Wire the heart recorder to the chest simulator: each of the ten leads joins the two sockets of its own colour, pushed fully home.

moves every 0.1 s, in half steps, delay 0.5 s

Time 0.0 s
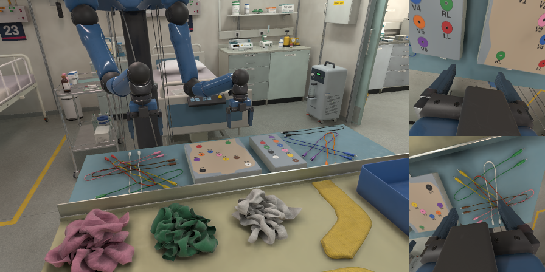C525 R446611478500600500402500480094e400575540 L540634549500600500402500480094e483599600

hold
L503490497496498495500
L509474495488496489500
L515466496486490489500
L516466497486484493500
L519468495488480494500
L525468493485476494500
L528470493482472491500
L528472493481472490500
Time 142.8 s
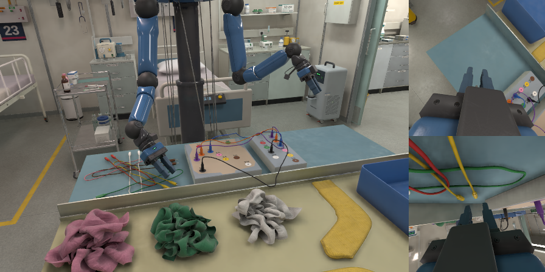C525 R466652472563564456558500582027e431583571 L635601564549580465441500419021e549592626

hold
hold
R500498500500502500473
hold
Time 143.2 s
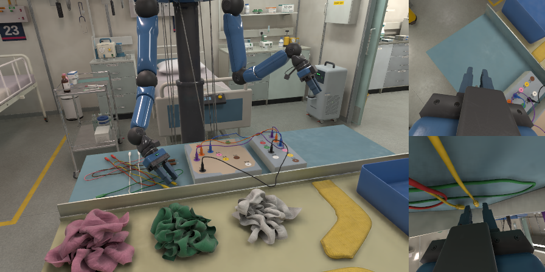C525 R467657470563564456558500582027e432580566 L635601564549580465441501419021e549592626

R501500502
hold
hold
hold
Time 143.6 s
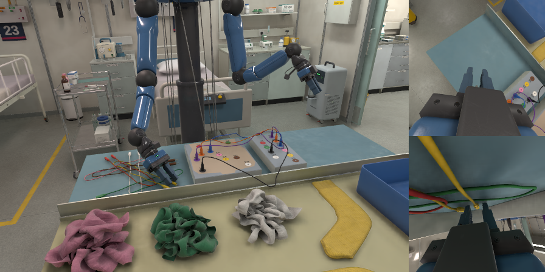C525 R467659470563564456558500582027e432579565 L635601564549580465441500419021e549592626

hold
hold
R500482500500498503500
R501464502498494507500
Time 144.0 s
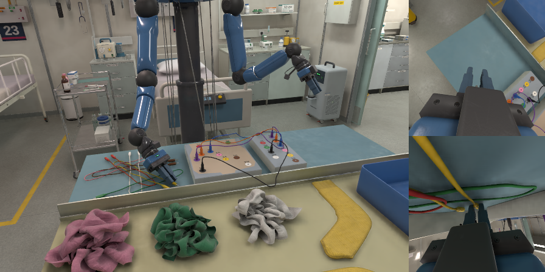C525 R467659470562564455559500581010e432580565 L635601564549580465441500419021e549592626

R505444503494490512500
R508432506493484516500
R510424510492480522500
R513424510492478525500
R516426510490476526500
R518424509490476526500
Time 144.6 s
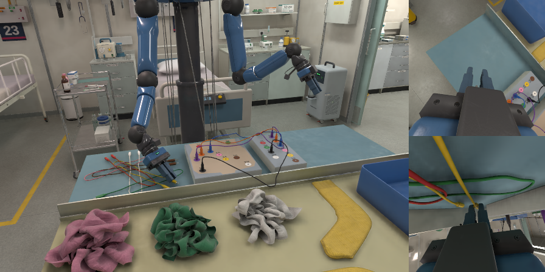C525 R467655470562565456557502582010e432582568 L635601564549580465441501419021e549592626

R519426510490476526500
R520426512490476526500
R523426515490476526500
R525426515490474526500
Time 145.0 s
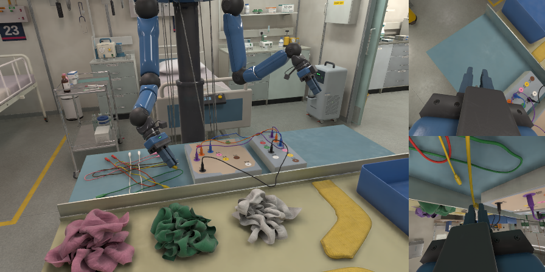C525 R470639473556572460544515589010e434585575 L635601564549580465441500419021e549592626

R528428516490476526500
R531430516490476526500
R534434519490476526500
R536434522490476526500
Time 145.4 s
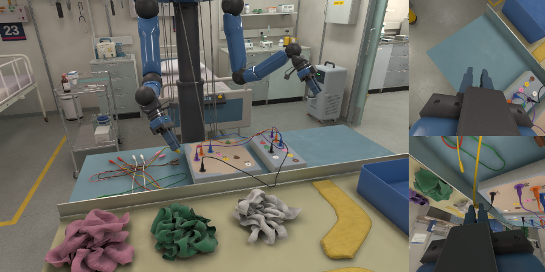C525 R473623475548580463522529593010e437585575 L635601564549580465441501419021e549592626

R543438524490476526500
R547446526490476526500
R552456529490476526500
R559468532490476526500
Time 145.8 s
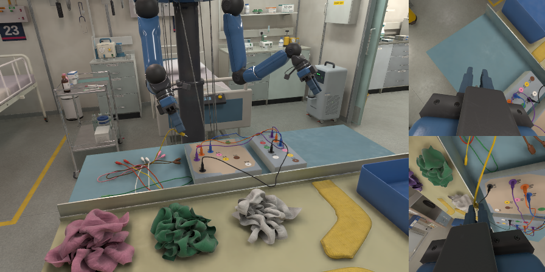C525 R479607479537586465498539592010e441583573 L635601564549580465441501419021e549592626

R563488533490476526500
R565508535490478526500
R559528532490478526500
R554542528490476526500
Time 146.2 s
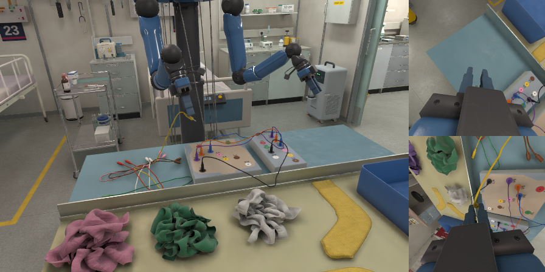C525 R489593484526589464473543586010e449581570 L635601564549580465441501419021e549592626

R547554526490476526500
R541562521490476526500
R534566519490476526500
R528568516489476524500
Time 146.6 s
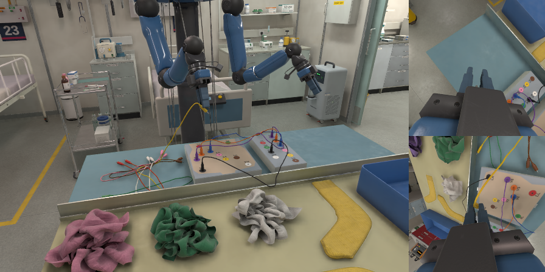C525 R502590491515591460449541576010e458579572 L635601564549580465441501419021e549592626

R526570513489476524500
R522572511490476526500
R516574507490476526500
R512576506490476526500
